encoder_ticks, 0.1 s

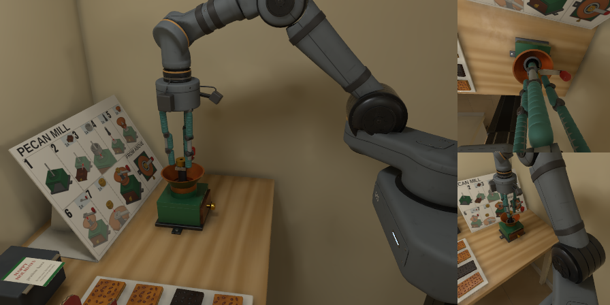R joints 46 -41 37 78 -21 76 -76, 596 -151 171, 0 0 -100, 76 -64 0, 37. Torso joints 808. Camera 361 590 544, 14 -90 -42, -99 -16 0
2572,1583,2471,2934,1803,2918,1178,37,808

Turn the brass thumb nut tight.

2573,1581,2474,2927,1799,2926,933,37,808
